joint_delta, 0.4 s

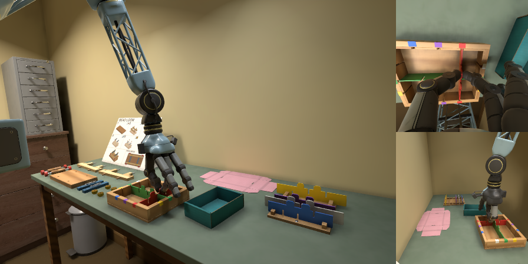R joints -16 41 -21 129 30 15 66, 534 -50 862, -3 -11 -99, -8 -99 11, 1, tips 0 -14 175, 30 101 174, 0 10 178, -30 100 174. Torso joints 580. Base. Camera 47 -538 1122, 82 56 -13, 55 -83 -5

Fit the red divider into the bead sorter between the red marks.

R489486485503493514504514t500491500i500508494m500509500r500509495 B500500500
